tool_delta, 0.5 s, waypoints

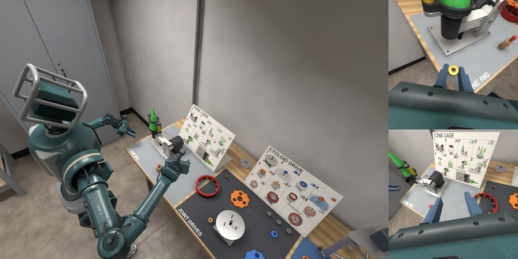R -24 789 628, 20 58 79, 97 0 -24, 53. L -386 995 1016, 75 66 -1, -2 1 -100, 23. Base. Camera 1088, 3 67 74, 100 -5 0

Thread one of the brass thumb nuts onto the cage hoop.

R500500500 L484553556472499524490 B500500500
